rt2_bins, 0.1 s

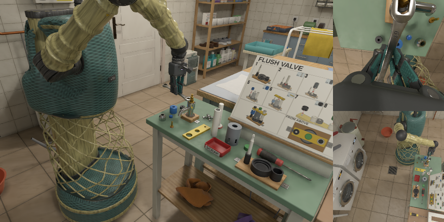R 515 123 120, 0 0 -100, -51 -86 0, 20. Camera 880 -894 587, -33 81 -48, 92 40 3

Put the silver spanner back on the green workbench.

0 123 130 130 128 128 128 255
